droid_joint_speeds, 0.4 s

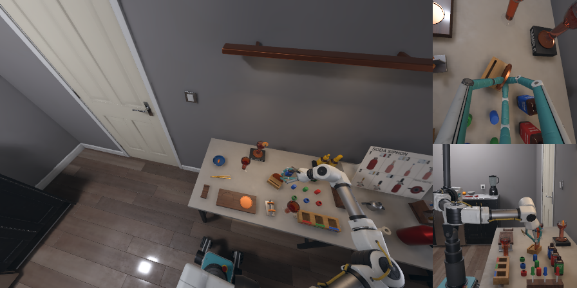R joints 88 56 -85 72 -70 70 -145, 684 -250 78, 20 46 -87, 92 -40 0, 0, tips 0 -8 198, 4 3 198, -3 3 199. Torso joints 282. Base. Camera 132 16 980, 58 22 -78, 34 -94 -1

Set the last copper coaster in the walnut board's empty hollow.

[0.21, 0.15, -0.03, 0.66, -0.30, -0.09, 1.14, 0.70, 0.000, 0.000, 0.000, 0.000, 0.000, 0.000, 0.000, 0.000, 0.000, 0.000, 0.000, 0.000, 0.000]
